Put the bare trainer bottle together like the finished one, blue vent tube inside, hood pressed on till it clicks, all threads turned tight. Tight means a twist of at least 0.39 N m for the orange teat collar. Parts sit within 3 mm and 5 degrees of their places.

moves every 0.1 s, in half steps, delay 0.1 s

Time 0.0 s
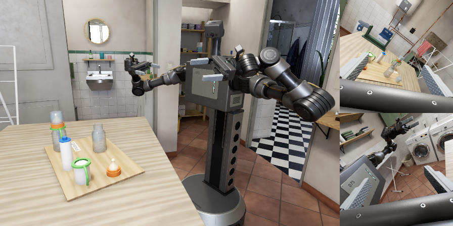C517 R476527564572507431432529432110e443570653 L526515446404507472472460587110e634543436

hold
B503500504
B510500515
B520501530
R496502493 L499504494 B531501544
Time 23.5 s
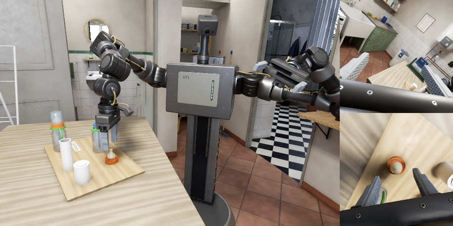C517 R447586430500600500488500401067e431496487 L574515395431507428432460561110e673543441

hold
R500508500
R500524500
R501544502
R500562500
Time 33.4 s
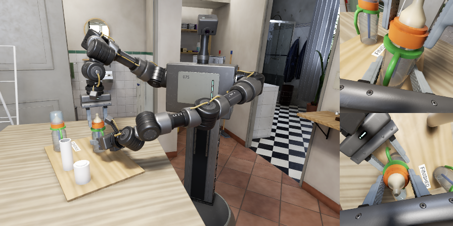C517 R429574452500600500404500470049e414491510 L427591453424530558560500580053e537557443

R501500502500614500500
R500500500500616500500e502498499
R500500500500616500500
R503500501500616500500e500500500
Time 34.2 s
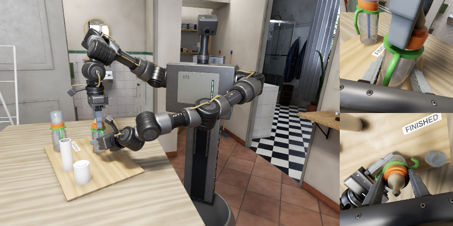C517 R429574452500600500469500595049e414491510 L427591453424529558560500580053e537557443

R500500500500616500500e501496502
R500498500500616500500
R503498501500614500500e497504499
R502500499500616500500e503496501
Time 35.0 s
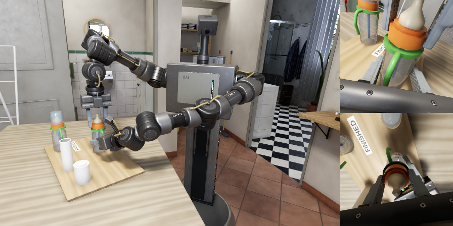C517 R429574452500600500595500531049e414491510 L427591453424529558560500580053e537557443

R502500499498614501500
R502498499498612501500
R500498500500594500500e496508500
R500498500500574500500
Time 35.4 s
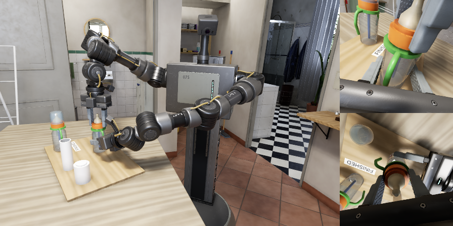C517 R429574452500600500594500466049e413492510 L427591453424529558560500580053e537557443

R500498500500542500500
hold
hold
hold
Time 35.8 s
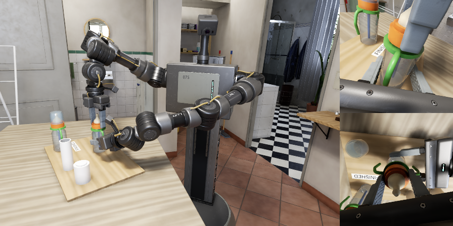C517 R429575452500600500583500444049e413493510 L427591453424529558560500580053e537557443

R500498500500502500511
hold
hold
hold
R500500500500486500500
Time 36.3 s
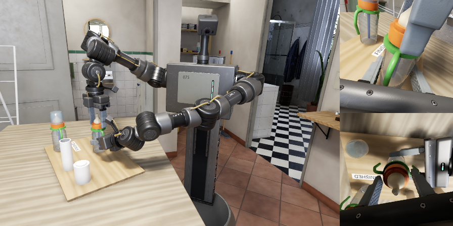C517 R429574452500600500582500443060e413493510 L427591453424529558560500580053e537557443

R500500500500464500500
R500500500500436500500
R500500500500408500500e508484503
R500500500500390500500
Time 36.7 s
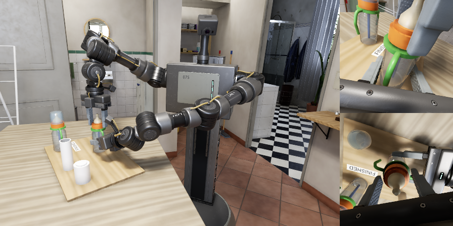C517 R429574452500600500598500479060e413492510 L427591453424529558560500580053e537557443

R501500502500384500500
R501500502500384500500
R500498500500384500500e510482502
R500500500500382500500
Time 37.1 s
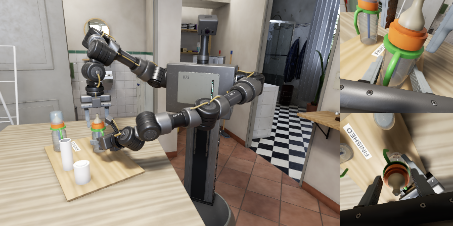C517 R429574452500600500584500555060e415489510 L427591453424529558560500580053e537557443

R502500499500382500500
R502500499498382501500e501500502
R500498500498382501500
R500500500500384500500
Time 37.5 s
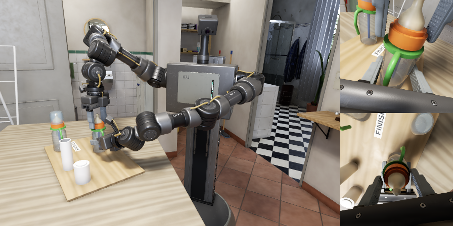C517 R429574452500600500529500596060e416487510 L427591453424529558560500580053e537557443

R500500500500384500500e499500498
R500500500500382500500
R500500500500382500500e498502501
R501500502501382502500e500502500
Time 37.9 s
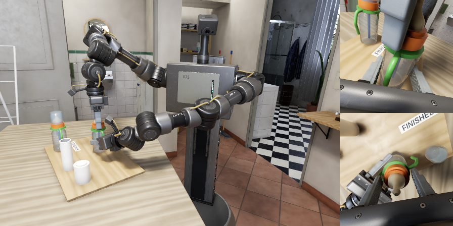C517 R429574452500600500452500588060e416487511 L427591453424529558560500580053e537557443

R500498500500382500500
R500498500500382500500
R500500500500382500500e498502501
R501500502500382500500
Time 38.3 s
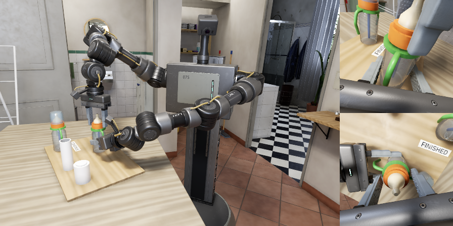C517 R429574452500600500401500517060e416487510 L427591453424529558560500580053e537557443

R500500500500384500500
R500500500500384500500e498502501
R502500499500382500500
R500500500500382500500
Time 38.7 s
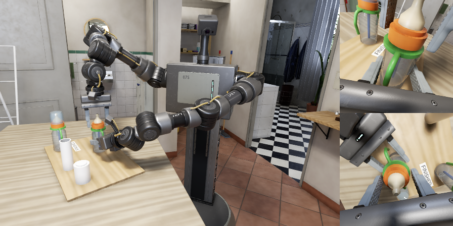C517 R429574452500600500419500441060e416487510 L427591453424529558560500580053e537557443

R500498500500382500500e498502501
R500498500500384500500
R500500500500384500500
R500500500500394500500e497502499
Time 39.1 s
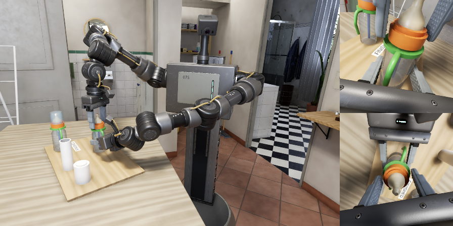C517 R429574452500600500485500401060e416487511 L427591453424529558560500580053e537557443

R501500502500412500500
R500500500500440500500
R500500500500464500500
R502500499500482500500
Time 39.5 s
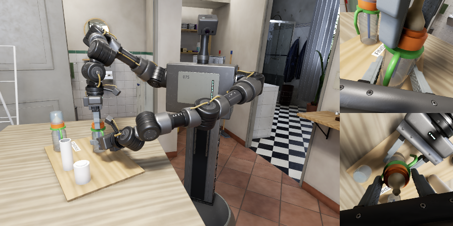C517 R429574452500600500531500405060e416487511 L427591453424529558560500580053e537557443

hold
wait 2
R500498500500500500481
hold
hold
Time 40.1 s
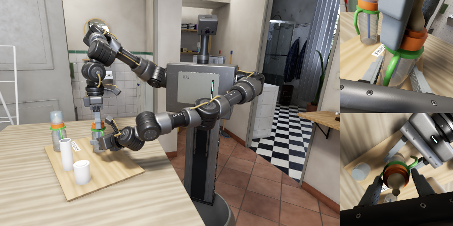C517 R429574452500600500534500406059e416487511 L427591453424529558560500580053e537557443

hold
hold
hold
R500500500500512500500
R500500500500534500500
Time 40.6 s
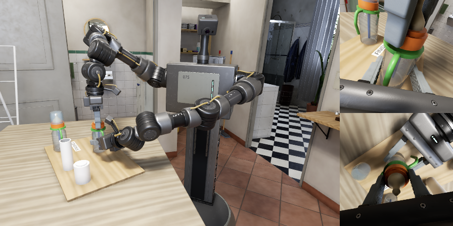C517 R429574452500600500533500406049e416487510 L427591453424529558560500580053e537557443

R500500500500564500500
R500500500500592500500
R500500500500608500500
R500500500500614500500
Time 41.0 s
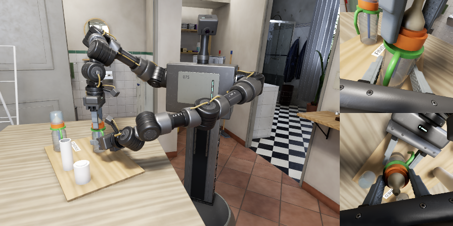C517 R429574452500600500487500401049e414490510 L427591453424529558560500580053e537557443

R500500500500616500500e493512499
R500500500500616500500
R500500500500614500500e503496501
R500500500500614500500
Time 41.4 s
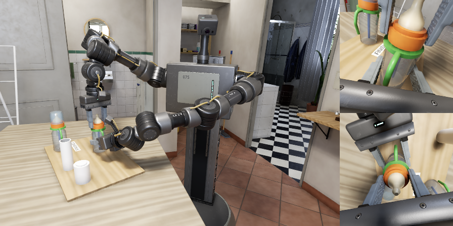C517 R429575452500600500421500439049e413491510 L427591453424529558560499580053e537556443

R502500499500614500500
R500500500500616500500e502498499
R500500500500618500500
R500500500500616500500e500498500
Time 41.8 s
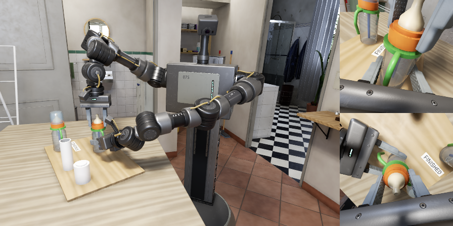C517 R429575452500600500401500512049e413491510 L427591453424530558560499580053e537556443

R500500500500616500500e500500500
R500500500500614500500e504494500
R500500500500614500500
R500500500500616500500e497504499
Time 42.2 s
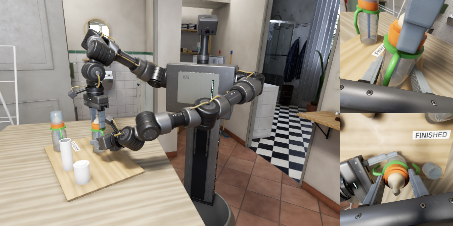C517 R429575452500600500438500578049e413491510 L427591453424530558560500580053e537557443

R500500500500616500500e502496499
R500500500500616500500
R502500499500602500500e500502500
R500500500500576500500
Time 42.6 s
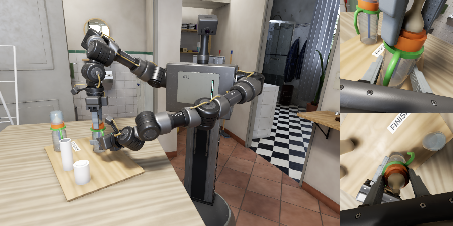C517 R429575452500600500511500599049e413492510 L427591453424529558560500580053e537557443

R500500500500552500500
R500500500500542500500
R500500500500536500500e504490500
R500500500500532500500
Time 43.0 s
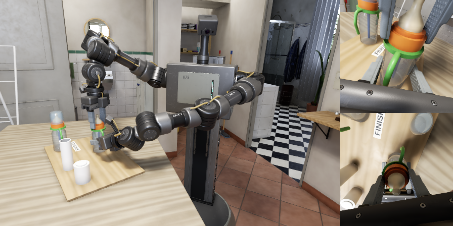C517 R429575452500600500546500589049e413492510 L427591453424529558560500580053e537557443

R500500500500526500500
R500500500500524500500
R497500499498520501500
hold
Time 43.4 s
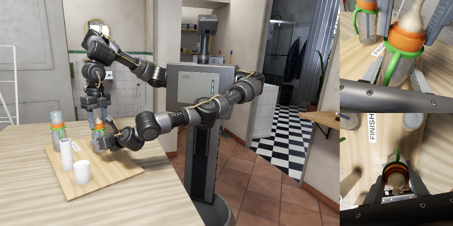C517 R429575452500600500559499581049e413491510 L427591453425529559562499579053e536555444

hold
R499500498
hold
R500500500500500500500 B500500500
hold
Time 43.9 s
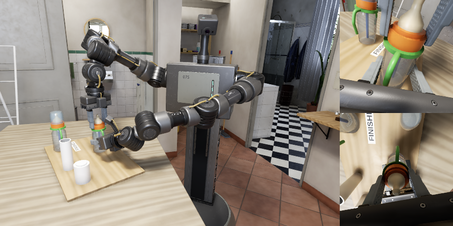C517 R429575452500600500561500580049e413491510 L428591453425530559562499579053e536555444

hold
hold
R502500499500502500518
hold
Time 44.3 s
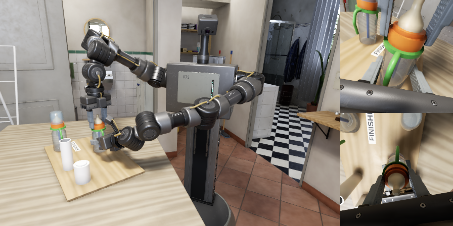C517 R429575452500600500560500580049e413491510 L427591453424529559561500579053e537556444

hold
hold
hold
hold
R498480501498496501500
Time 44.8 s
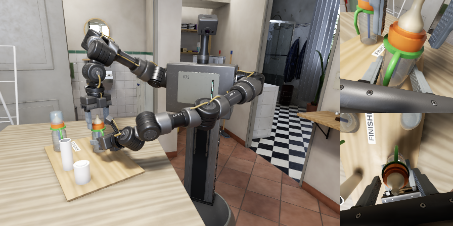C517 R429575452500600500561500580067e413492510 L427591453424529558560500580053e537557443

R499458498495488503500
R499432498492476502500
R501416497489466501500e519444533
R501408497489460501500e528434540
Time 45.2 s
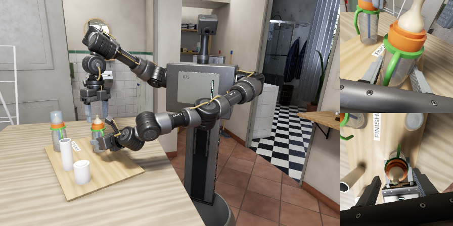C517 R429564452500600495549504587067e415485514 L427591453424529558560500580053e537556443

R505408497490458503500e529438537
R508416498490458503500e523454533
R513426498489460501500
R515440499489460501500
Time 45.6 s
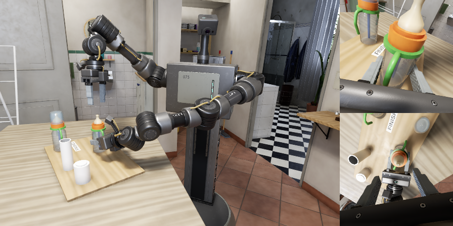C517 R431547451501599488522511597067e420475521 L427591453424529558560500580053e537557443

R522448500489458501500
R530462501489458501500
R538476501489460501500
R547494501489460501500
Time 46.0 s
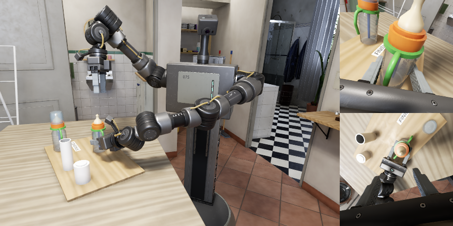C517 R435539451504598482498518598067e420472525 L427591453424529558560500580053e537557443

R553510503490460503500
R558530505490458503500
R560544508490458503500
R549552514488460503500
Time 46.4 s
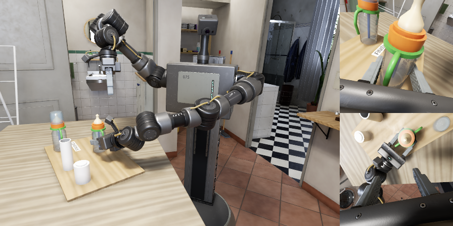C517 R447544452509597477467525591067e417474527 L427591453424529558560500580053e537557443

R534550519489462505500
R516548523488462508500
R502544526487460511500
R488544530486460513500
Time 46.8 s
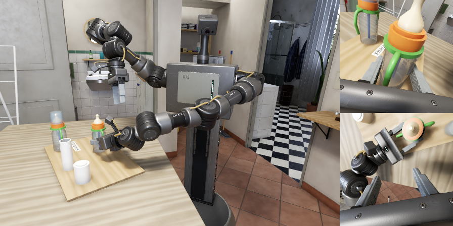C517 R452552456510596472446529579067e414478528 L427591453424529558560500580053e537557443

R476540534486462513500
R467538536487464515500
R460536537486464516500
R453536541486464518500
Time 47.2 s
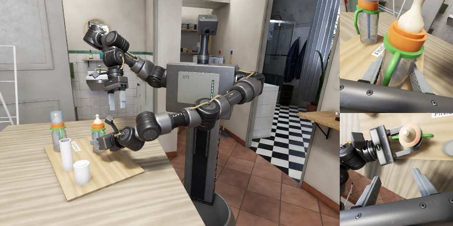C517 R446561463509593465422529556067e405487538 L427591453424529558560500580053e537557443

R447536542486466518500e462548568
R442534542485466519500e462558572
R441534542485466519500e460572578
R442534542485464519500e465584578
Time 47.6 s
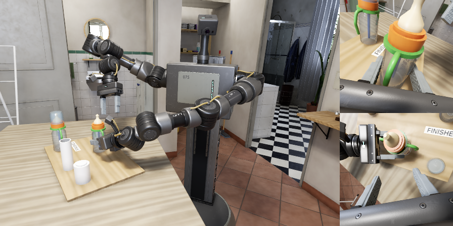C517 R435568471507590457408523533067e397498552 L427591453424529558560500580053e537556443

R443534539486466520500e468594576
R447536537486466520500
R448536535486466520500
R452540530485464519500
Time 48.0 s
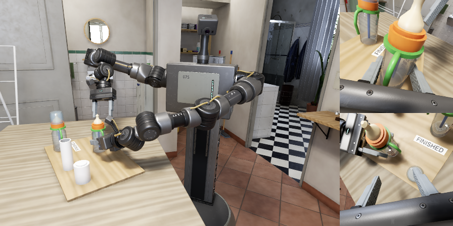C517 R425574478506587451402514512067e392512564 L427591453424529558560500580053e537557443

R460542522485466519500
R472542511487472515500
R486534503491478513500
R496522497
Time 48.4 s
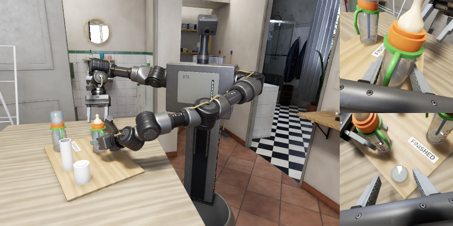C517 R418583482508582444401502488067e392529578 L427591453424529558560500580053e537557443

R499508498497496504500
hold
hold
hold
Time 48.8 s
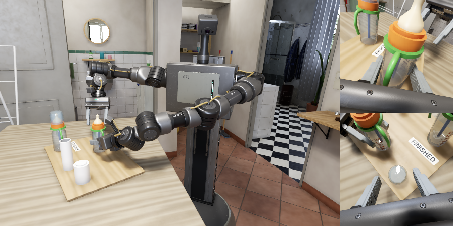C517 R417584482508582443401500486067e392530579 L427591453424529558560500580053e537557443

R502512495
R503528492
R502546486
R503556483
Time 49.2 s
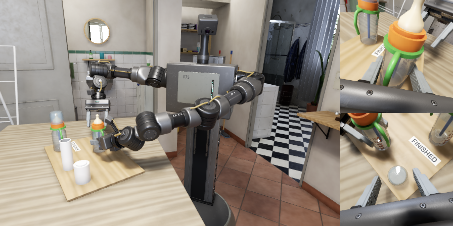C517 R418588481508582443401500486067e392530578 L427591453424529558560500580053e537557443

R504552485
R503540487
R501522493
hold
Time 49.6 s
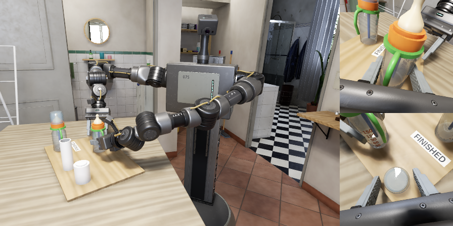C517 R418598477508582443401500487067e391530574 L427591453424529558560500580053e537557443

hold
R501498502500500500473
hold
hold
